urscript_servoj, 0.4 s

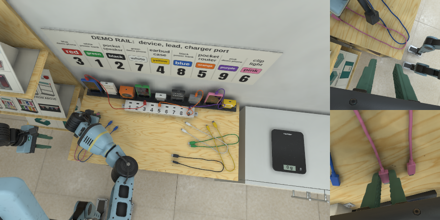R joints 81 -1 -70 66 31 -85 70, 601 23 15, 41 -7 -91, 16 99 -1, 15. L joints 138 52 -124 124 104 -48 -19, 417 159 157, 6 -40 -91, -99 -14 0, 30. Torso joints 446. Base. Camera 341 -389 1123, 30 4 -95, 13 -99 0
servoj([1.4217, -0.0196, -1.2293, 1.1467, 0.5408, -1.4874, 1.2152]) # right
rq_move(220) # right
servoj([2.4068, 0.9019, -2.1625, 2.1650, 1.8223, -0.8310, -0.3393]) # left
rq_move(184) # left
set_torso([0.446])
set_base([0.000, 0.000, 0.0000])

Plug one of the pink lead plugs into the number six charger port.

servoj([1.4384, -0.0153, -1.2163, 1.1689, 0.5493, -1.5201, 1.2122]) # right
rq_move(254) # right
servoj([2.4077, 0.9025, -2.1625, 2.1661, 1.8220, -0.8311, -0.3388]) # left
set_base([0.000, 0.000, -0.0001])
